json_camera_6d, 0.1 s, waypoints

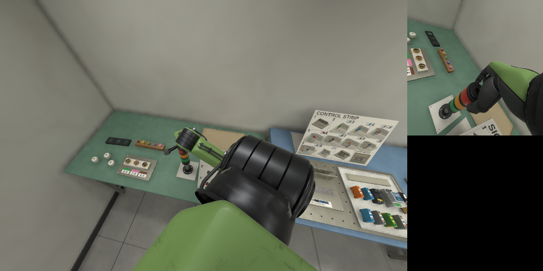R -110 56 690, 0 59 81, -38 -75 54, 34, tips 13 13 124, 16 79 125, 6 45 69, -10 42 62. Base. Head -52 54. Camera 904, 0 -59 -81
{"arm": {"position": [-0.110, 0.056, 0.690], "rotation": [-0.924, 0.309, -0.224, -0.382, -0.748, 0.543], "gripper": 0.034, "thumb": [0.013, 0.013, 0.124], "index": [0.016, 0.079, 0.125], "middle": [0.006, 0.045, 0.069], "ring": [-0.010, 0.042, 0.062]}, "base": [0.000, 0.000, 0.000], "head": [-0.909, 0.942]}

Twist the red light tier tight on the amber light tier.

{"arm": {"position": [-0.111, 0.056, 0.690], "rotation": [-0.930, 0.296, -0.217, -0.366, -0.752, 0.548], "gripper": 0.021, "thumb": [-0.009, 0.023, 0.123], "index": [0.038, 0.070, 0.126], "middle": [0.006, 0.045, 0.068], "ring": [-0.010, 0.042, 0.061]}, "base": [0.000, 0.000, -0.001], "head": [-0.906, 0.942]}
